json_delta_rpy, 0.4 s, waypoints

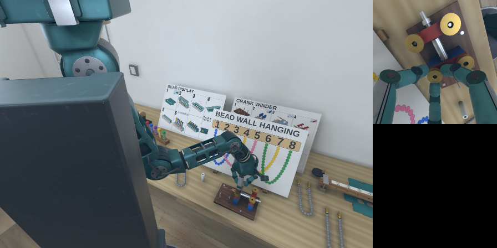R 160 -423 80, -1 0 -100, 1 100 0, 23, tips 0 -20 152, 17 10 153, -18 10 153. Base. Camera -343 -175 738, 83 -4 -56, -7 -100 -3

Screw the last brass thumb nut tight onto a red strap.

{"arm": {"position": {"x": 0.0, "y": -0.1, "z": -1.1}, "rotation": {"roll": 0.1, "pitch": -0.1, "yaw": -34.9}, "grip": 0.04, "thumb": {"thumb_x": 0.0, "thumb_y": 7.5, "thumb_z": -3.3}, "index": {"index_x": -8.7, "index_y": -5.4, "index_z": -4.9}, "middle": {"middle_x": 9.3, "middle_y": -5.2, "middle_z": -4.5}}, "base": {"forward": 0.2, "left": 0.0, "turn_left": 0.0}}
